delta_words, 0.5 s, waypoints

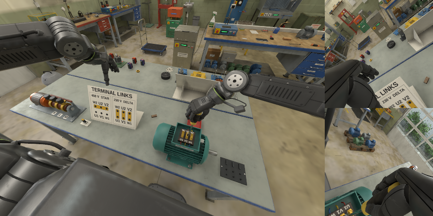R 142 390 265, 0 100 1, -99 0 -14, 19, tips 17 23 104, 19 52 105, 4 57 105, -11 47 100, -23 50 92. L -220 274 412, 0 100 0, -12 0 -99, 81, tips 13 10 103, 18 -89 104, 3 -90 105, -11 -90 102, -24 -88 86. Base. Camera 802, 0 77 64, 100 0 0

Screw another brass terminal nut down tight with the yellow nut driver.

R left 2 up 2 ccw 13 close 15t498526490i499491497m500485494r501498499 L left 1 tipaway 0 B500500500
